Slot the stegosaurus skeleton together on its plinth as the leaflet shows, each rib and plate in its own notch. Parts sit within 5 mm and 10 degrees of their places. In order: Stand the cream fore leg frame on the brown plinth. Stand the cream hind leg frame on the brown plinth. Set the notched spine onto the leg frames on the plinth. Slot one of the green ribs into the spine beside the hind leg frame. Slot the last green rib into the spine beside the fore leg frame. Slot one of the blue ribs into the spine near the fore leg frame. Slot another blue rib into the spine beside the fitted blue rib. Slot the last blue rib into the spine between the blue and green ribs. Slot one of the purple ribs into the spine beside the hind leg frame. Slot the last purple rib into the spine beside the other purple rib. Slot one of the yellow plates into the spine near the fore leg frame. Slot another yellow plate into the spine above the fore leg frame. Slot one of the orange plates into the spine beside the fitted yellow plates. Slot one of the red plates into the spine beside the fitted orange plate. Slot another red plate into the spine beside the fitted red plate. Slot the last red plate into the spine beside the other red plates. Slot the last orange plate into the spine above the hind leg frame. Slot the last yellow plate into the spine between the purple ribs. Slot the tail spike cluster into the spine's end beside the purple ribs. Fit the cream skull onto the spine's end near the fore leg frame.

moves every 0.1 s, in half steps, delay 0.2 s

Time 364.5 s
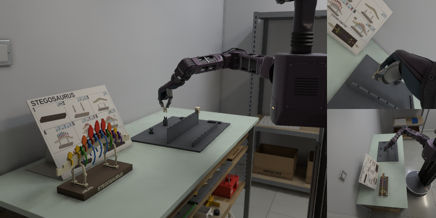C513 R498576588497600500413497549006t513526605i513552605m506537556r492535550l482534545e579526609

R438494395e405460434
R438494395501502502500e410452425
R437492397e415456416
R437494397501502502500e420472411
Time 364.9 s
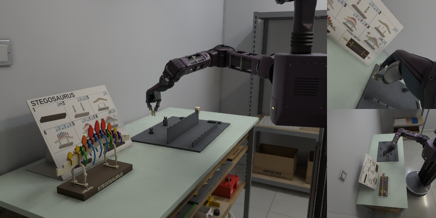C513 R485575568496600501414496551006t513526605i513552605m506537556r492535550l482534545e560520596

R438496395e425490408
R440500396499502502500e432502406
R441502398499502502500e441494398
R446508408e451500401
